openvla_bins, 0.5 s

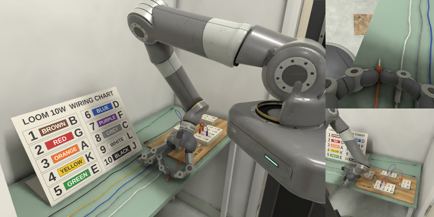R 25 243 838, -38 89 -25, -89 -28 35, 1, tips 0 -15 158, 30 118 162, 0 10 161, -30 113 166. Base. Camera 562, 1 -92 -38

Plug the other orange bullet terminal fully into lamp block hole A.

128 110 120 128 128 128 0 128 125 129 128 118 135 128 134 132 128 124 131 128 128 128
